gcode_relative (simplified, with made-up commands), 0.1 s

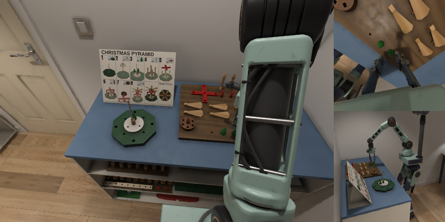R 472 -138 105, -5 -7 -100, 86 -52 -1, 40. Base. Head 5 48. Camera -2 142 680, 67 6 -74, 9 -100 0

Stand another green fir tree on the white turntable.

G91 G1 X-0.5 Y-2.3 Z-1.7 A-0.1 B0.0 C0.3 S39.7
